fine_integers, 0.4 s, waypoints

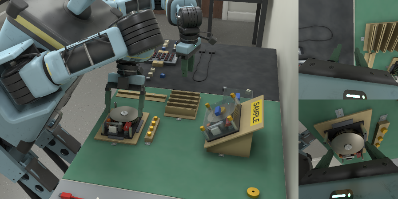R 272 -22 47, 1 -41 -91, 100 0 0, 98. L 436 262 72, 0 0 -100, -29 -96 0, 41. Base. Camera 619 -1102 765, -20 84 -51, 97 23 0
27210,-2228,4657,19796,19866,-4254,9808,43557,26219,7228,-31062,4522,-24,4112,0,0,0

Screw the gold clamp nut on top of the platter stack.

27200,-2284,5556,19805,19885,-4288,10989,51693,21838,8924,-28901,12283,0,3512,-2,2,0
